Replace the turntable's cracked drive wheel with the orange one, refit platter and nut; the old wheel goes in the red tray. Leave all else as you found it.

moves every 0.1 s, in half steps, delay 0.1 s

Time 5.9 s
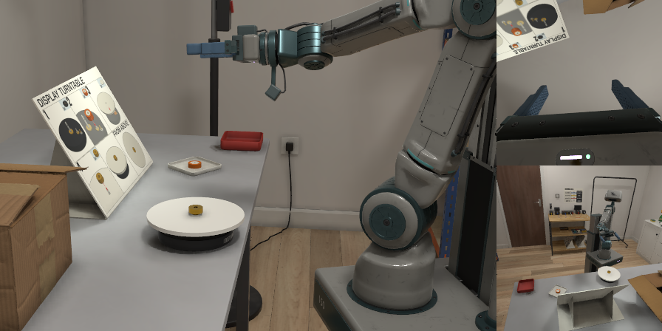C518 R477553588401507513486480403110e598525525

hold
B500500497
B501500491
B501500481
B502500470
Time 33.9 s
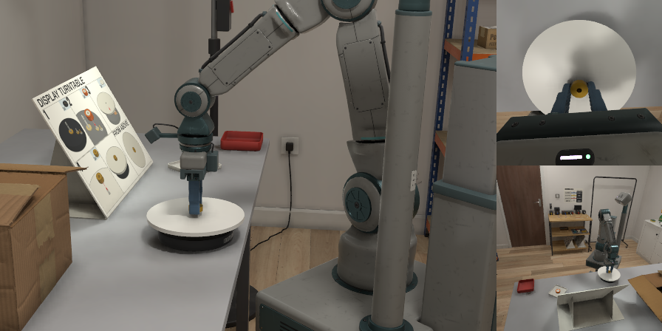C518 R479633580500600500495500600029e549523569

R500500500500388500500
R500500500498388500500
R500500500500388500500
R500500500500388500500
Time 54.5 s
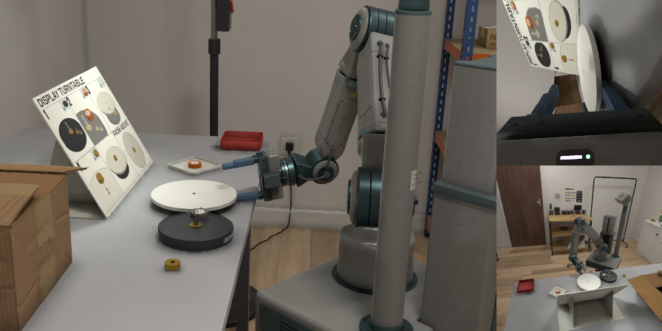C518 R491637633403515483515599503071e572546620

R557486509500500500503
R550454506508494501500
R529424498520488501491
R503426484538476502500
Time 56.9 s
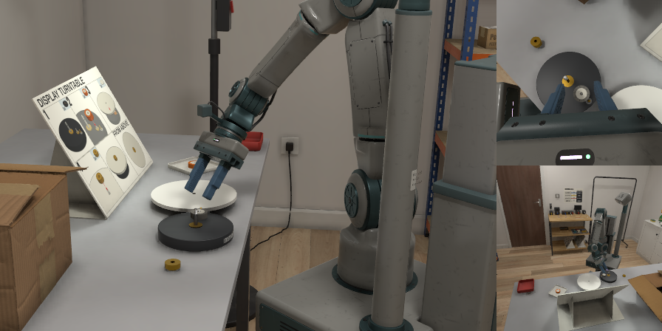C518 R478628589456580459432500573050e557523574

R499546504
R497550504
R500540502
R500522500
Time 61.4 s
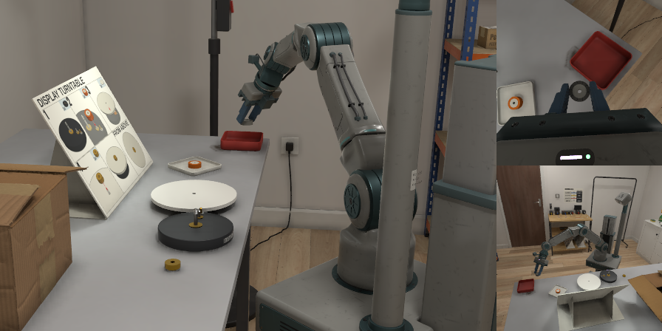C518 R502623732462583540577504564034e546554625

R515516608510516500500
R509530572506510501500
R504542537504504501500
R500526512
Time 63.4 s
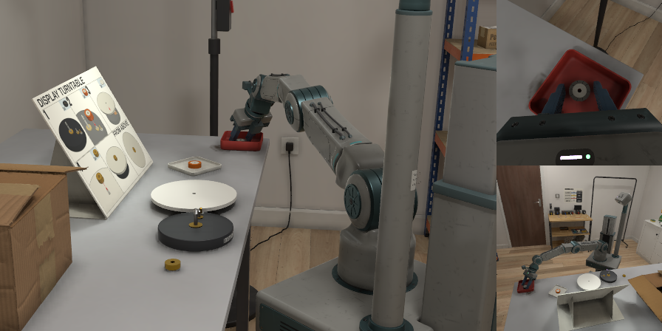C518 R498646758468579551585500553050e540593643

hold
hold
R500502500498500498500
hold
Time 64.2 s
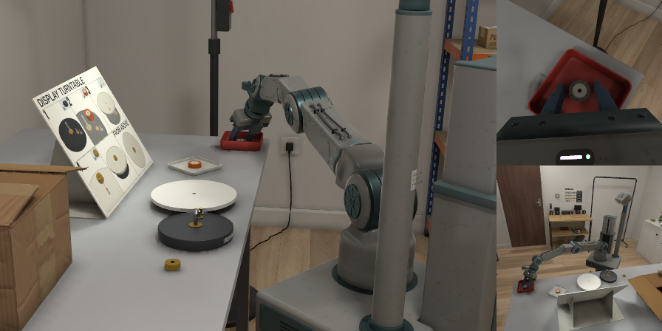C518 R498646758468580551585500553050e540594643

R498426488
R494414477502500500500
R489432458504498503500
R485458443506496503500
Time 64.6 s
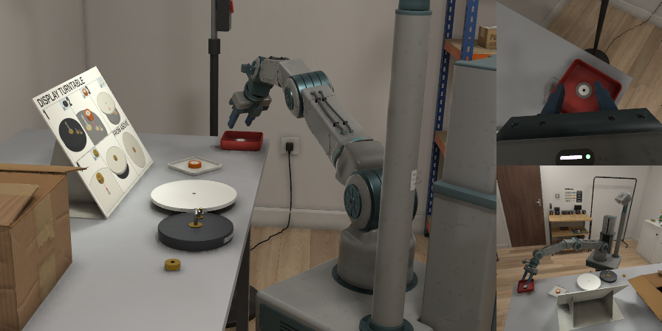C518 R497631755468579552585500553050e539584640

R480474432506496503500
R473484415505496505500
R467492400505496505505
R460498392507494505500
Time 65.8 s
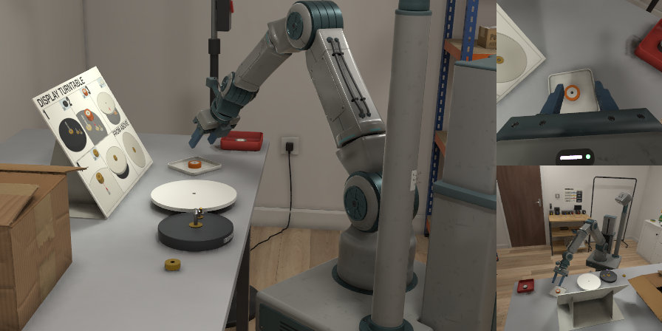C518 R472633699457575550576500565052e537541607

hold
hold
hold
R490510498
R480522497
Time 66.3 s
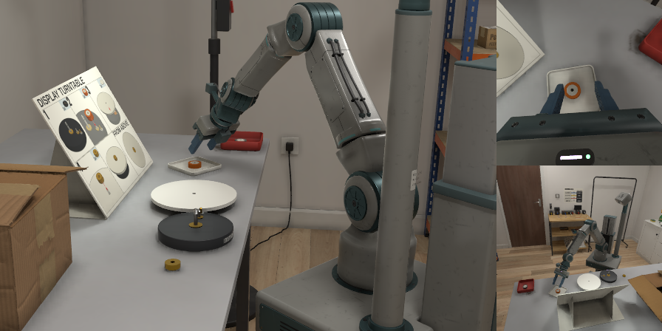C518 R473636699457575550576500565052e537542608

R476532498498500500500
R480532499
R486528498
R494524497
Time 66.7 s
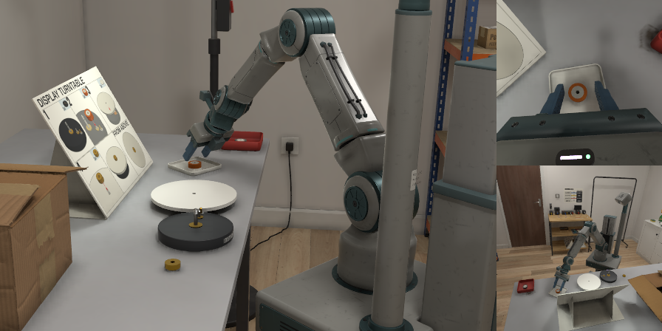C518 R468642699457576549576500565052e533546610

R500514500
hold
hold
R500500500500500500460
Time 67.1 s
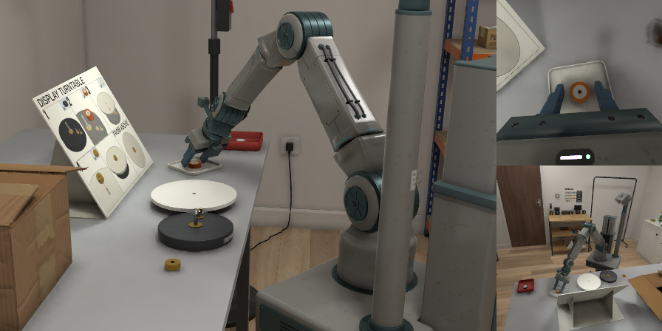C518 R467645699457576549576500565052e533547612

R500500500500500500460
R500500500500500500462
hold
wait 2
R500484500
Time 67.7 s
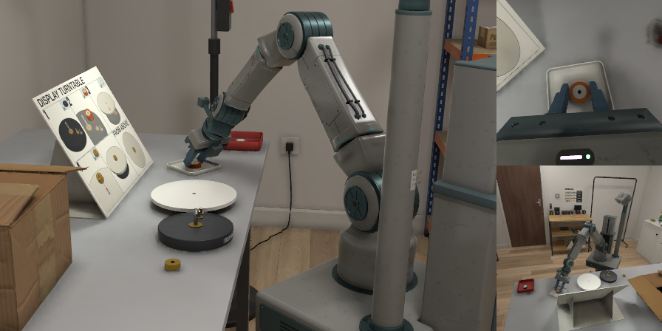C518 R467645699457576549576500565035e533547612

R500466500
R503448496
R501440492
R502448488500498498500
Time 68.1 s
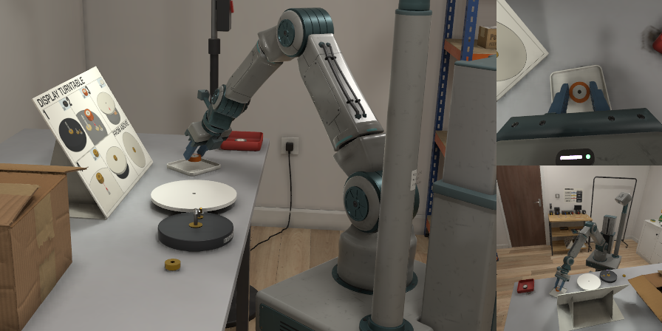C518 R467638698457576549576501565035e533544609

R502464486498498498500
R501482492498498498500
hold
hold
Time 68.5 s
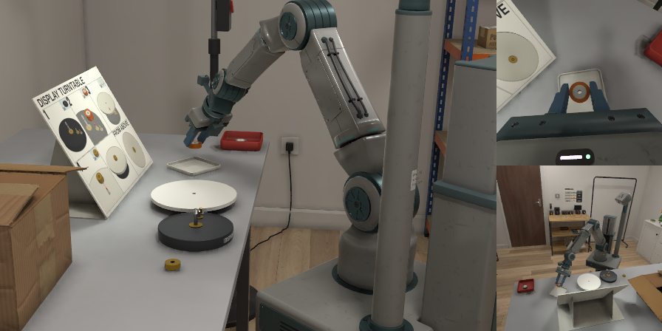C518 R468630696458577548575500566035e533541603

hold
R503486480499496496500
R507474455498490489500
R513470417495478481500
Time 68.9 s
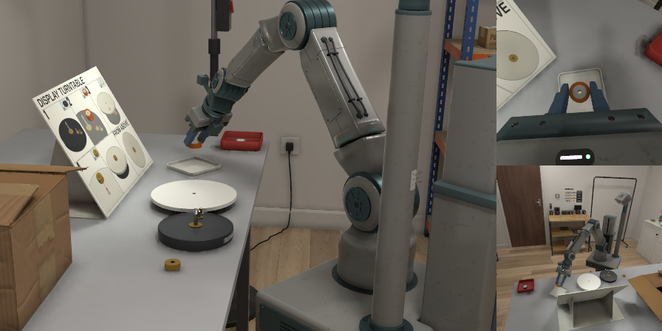C518 R468629695458577547574499567035e534540602

R517476391490468472500e513462433
R522480376491458470500e523462435
R523484370490450472500
R525486370491446478500
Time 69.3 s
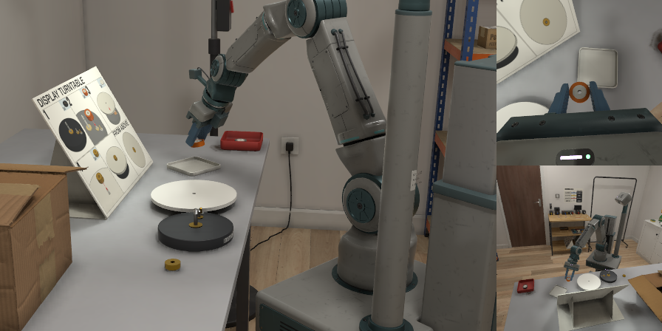C518 R471624676462585537560492580035e537531589

R521488368490442484500
R519490365491438491500
R517492365490436498500
R515494365487432506500
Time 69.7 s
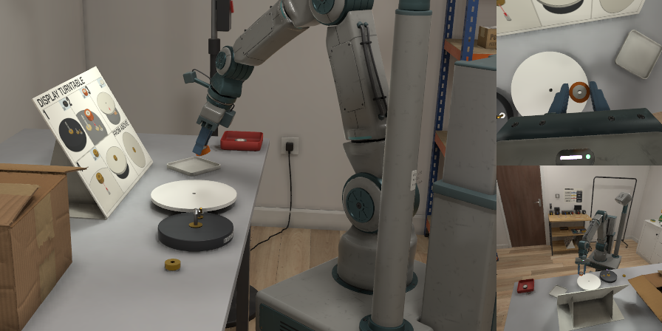C518 R475621648464592516521491597035e548525577

R513494364484428514500
R509496366482428522500
R505500367481430527500
R502510373481438527500
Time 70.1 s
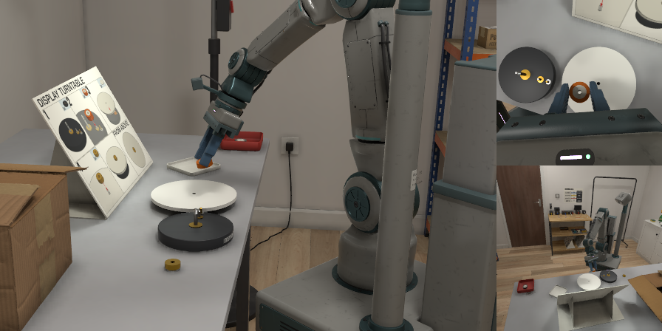C518 R478620618457589488471499596035e556522569

R498520384482450525500
R498534423487468516500
R499542465495486507500
R500530490
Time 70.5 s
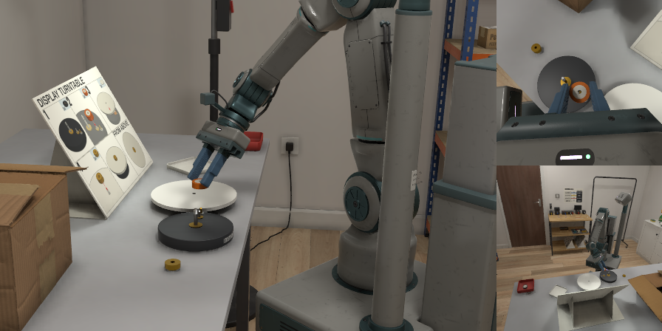C518 R478624591452577457434500575035e555522570

hold
hold
R500500500
R500502500
R498514498
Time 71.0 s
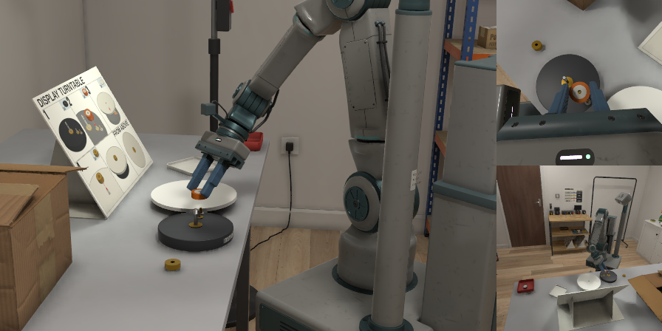C518 R478628590452576456432500574035e553523572

R498526498
R498530498498500502500
R500526500
R500516500
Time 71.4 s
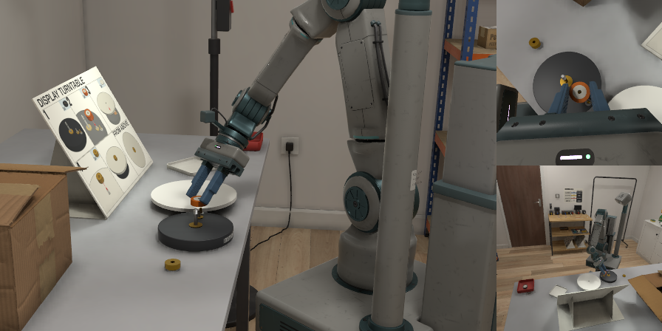C518 R478631590452576456432500574035e551524576

hold
hold
hold
R500502502
R501506504
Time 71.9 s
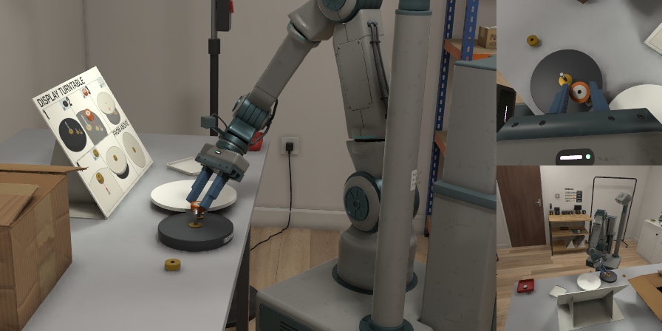C518 R478634590452575455432500574035e550524577

R502508502
R500506500
R500504500
hold
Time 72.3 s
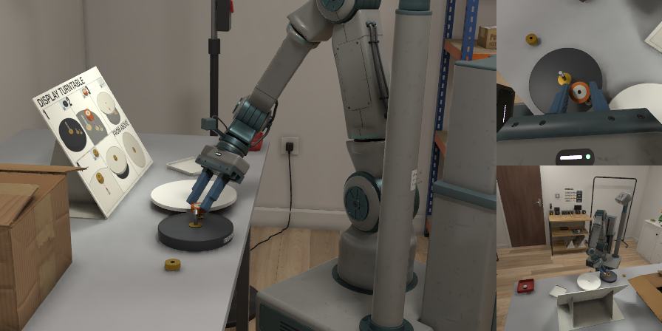C518 R478635590451575455432500574035e550525578

hold
hold
R502500500
R502502500
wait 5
R502502500
hold
hold
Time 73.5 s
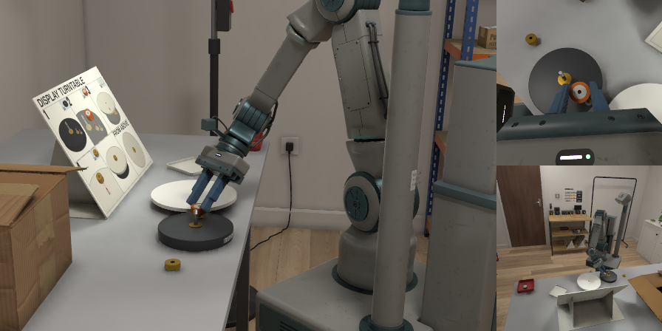C518 R478636590451575455432500574035e550525579

hold
R502506500
R502512500
R502516502
R502514502
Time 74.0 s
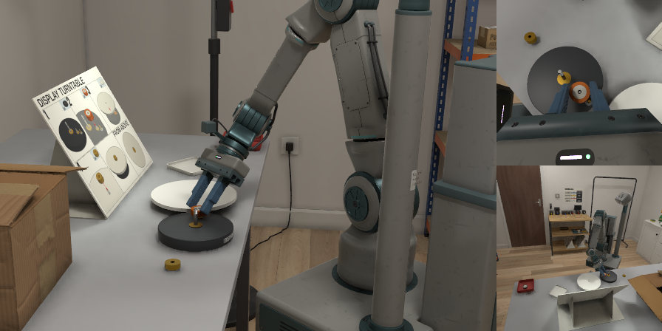C518 R478637590451575455432500574035e549525579

hold
hold
R504502501
hold
R504502501500500498514
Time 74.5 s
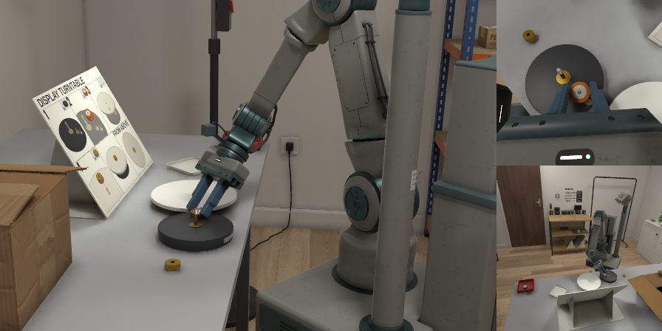C518 R478639590451575455432500574035e548526581

R504502501500500498512
hold
hold
hold
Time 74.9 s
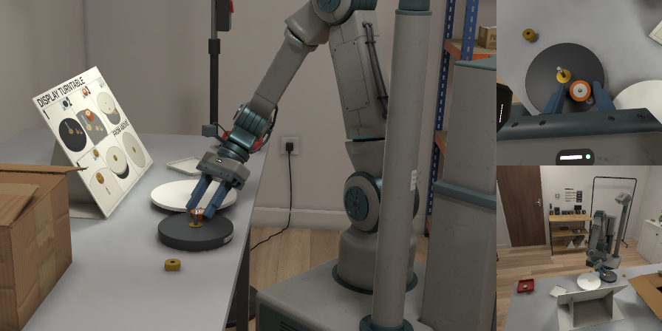C518 R479639590452575455432501574047e548526581

R498500500
hold
hold
hold
R500476500
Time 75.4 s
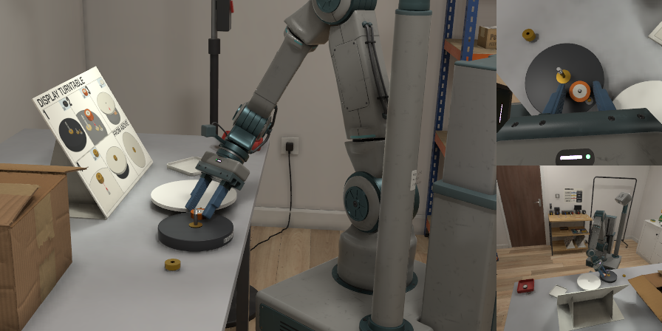C518 R478639590452575455432501574047e548526581

R502450500500500500505
R507426507494506501500
R512414516482512499509
R521432532464526496500
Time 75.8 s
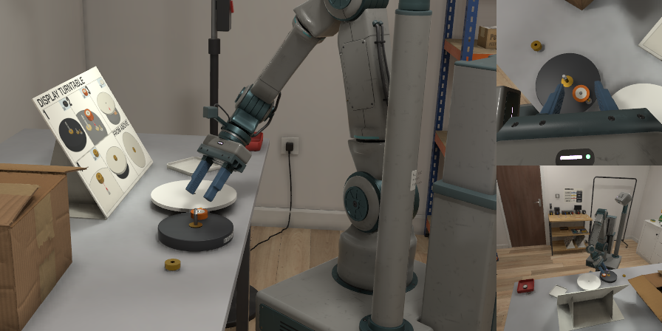C518 R479627591450574454435503576056e553523574

R529464545450538494507
R536486554442544495500
R538492557440546495507
R537494559442544495500
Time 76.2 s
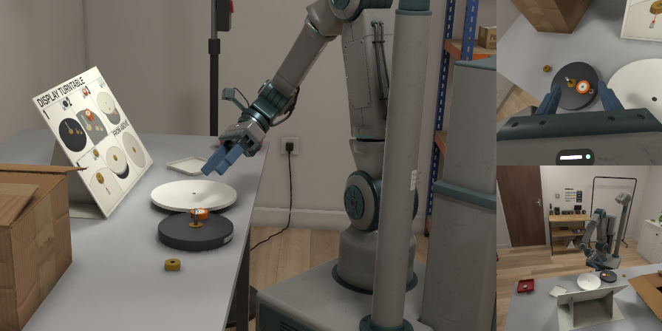C518 R486619601438557446459535584070e555524577

R535496560442544497500
R535496560442544495500
R537496561442544495500
R537496563442546495500
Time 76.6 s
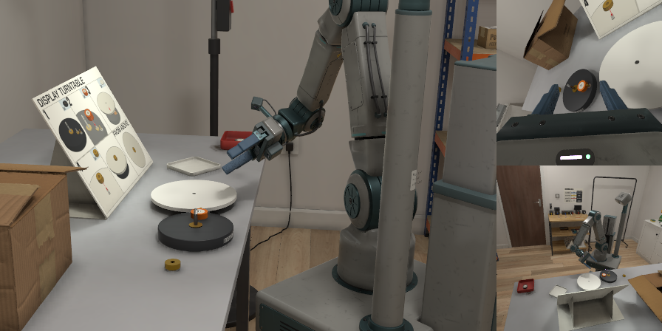C518 R494618614421535450488571569070e556527590

R536498565442546495504e508518538
R533502560444544495500
R528510555444544495500
R524530550448542496497
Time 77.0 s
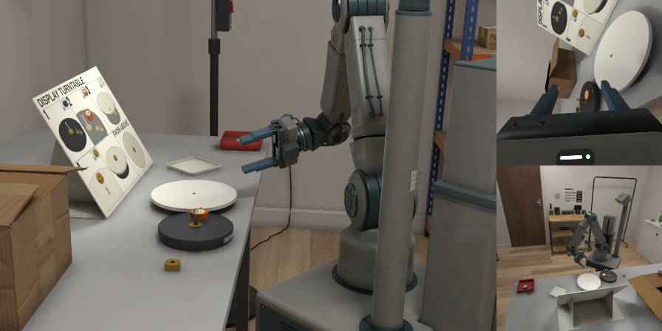C518 R501618626409521465507592538074e559531599

R519548544454536497500
R508554528472522498500
R500546510490508498500
R498528502
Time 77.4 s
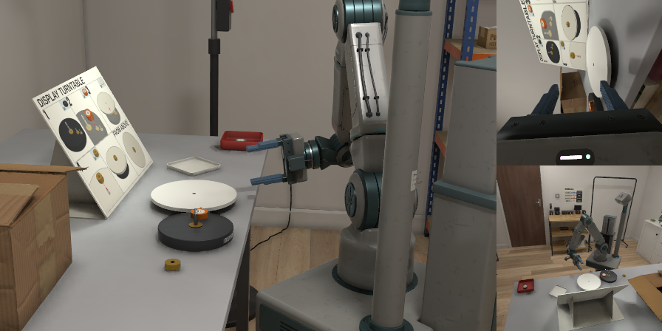C518 R505626635403515483514599503071e560537609

hold
hold
hold
R488516496
R479530495
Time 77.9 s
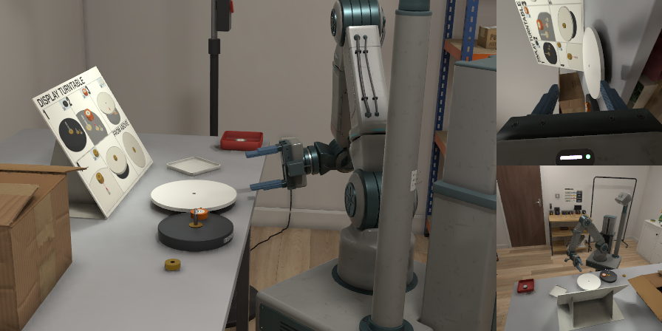C518 R505630635402515484515599502071e560540612

R468530495
R466522495
R463512492
R463504492
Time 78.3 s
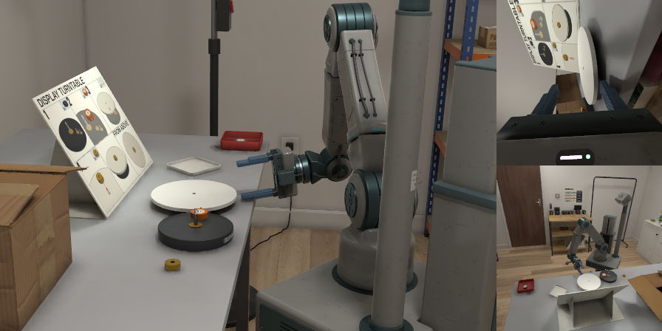C518 R499636634403515483515599502071e556543616

R465502492
R468502495
R480500497
hold
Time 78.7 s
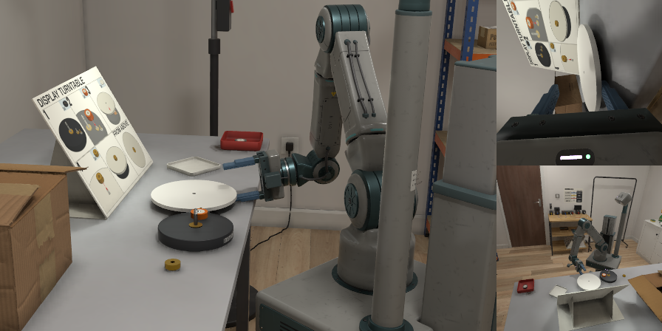C518 R491637633403515483515599502071e553544616

hold
R500500500500500500460
R500500500500500500460
R500500500500500500460
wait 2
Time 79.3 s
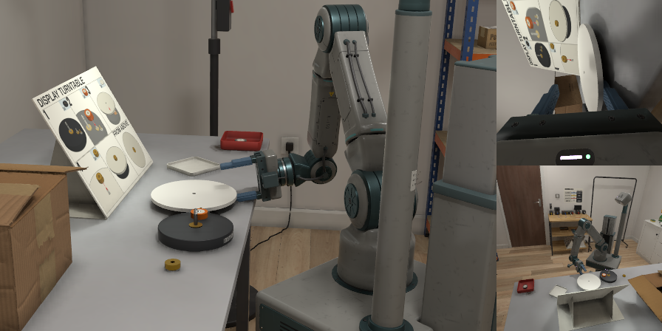C518 R490637633403515484515599502063e552544616

R500500500500500500460
R500500500500500500469
hold
R500496500500500502500
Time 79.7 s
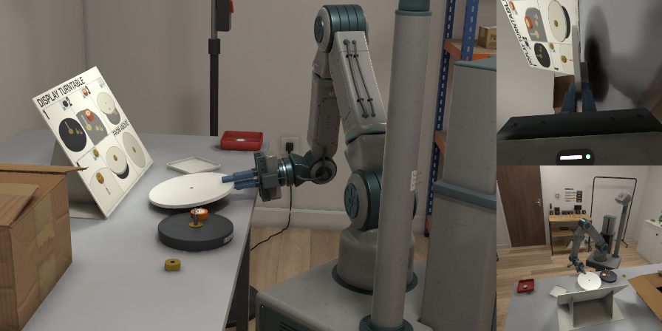C518 R490637633403515484515599502008e552544616

hold
R502498500
hold
R500498500
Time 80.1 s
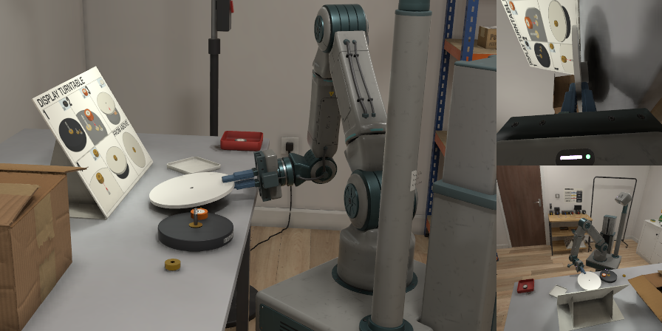C518 R490637633403516484515599502008e552544615

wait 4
R500496500
hold
hold
hold
R500482498
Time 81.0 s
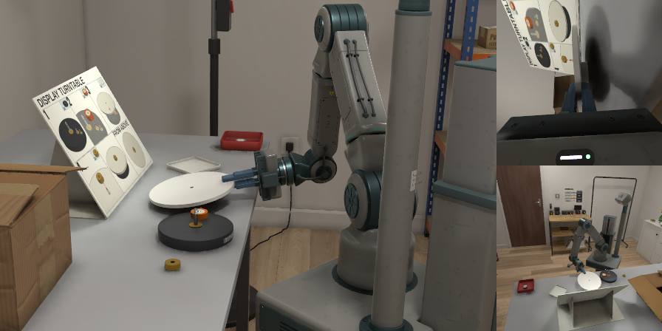C518 R490636633403516484515599502007e552543615

R501464496500496502500
R500456488499486504500
R501458480497478508500
R501468480497480508500
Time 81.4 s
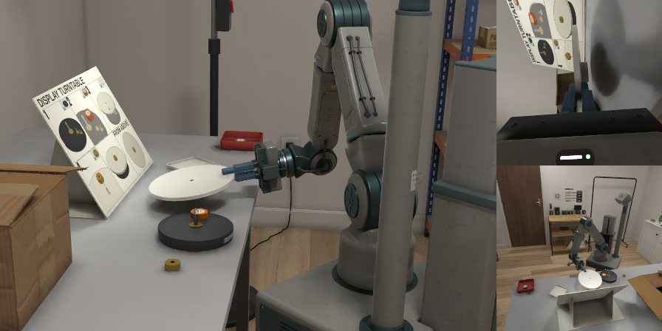C518 R490631631403515479515599503008e553540611

R501482484497486506500
R500492490497492504500
hold
hold
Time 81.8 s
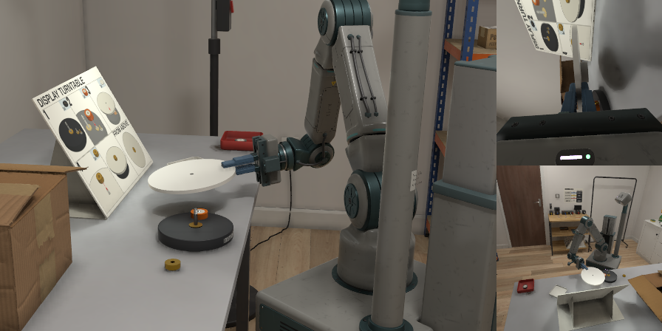C518 R490626628406512468512599503008e553539610

hold
R500492488499490506500
R500488472497478508500
R500488451495466507500
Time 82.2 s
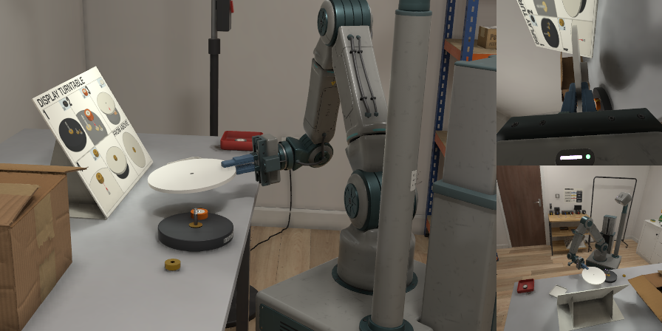C518 R490625626408510462510599503008e553540611

R499488433494456509500
R500488423494452511500
R503490419494452511500
R500490411494462509500
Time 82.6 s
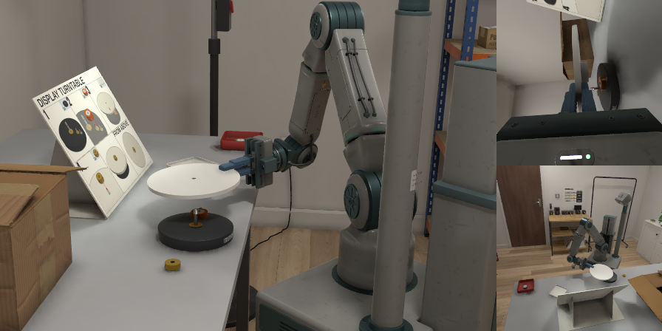C518 R490623613422505437504600502008e550542613

R496494408497474508500
R497506431497486504500
R498518463498496502500
R500516486
